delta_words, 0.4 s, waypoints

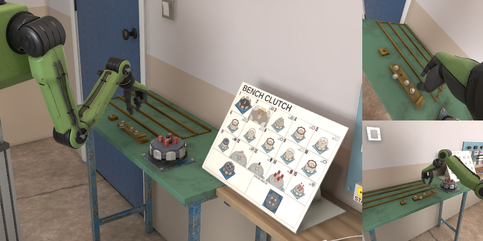R -171 738 1814, 0 100 0, 53 0 85, 11, tips 15 29 124, 15 66 125, 6 44 74, -10 40 66. Base. Camera 844, 0 40 92, 100 -1 0

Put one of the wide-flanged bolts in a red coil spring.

R left 13 down 53 away 15 ccw 3 open 1t500501500i500500500m500500500r500500500 B500500500
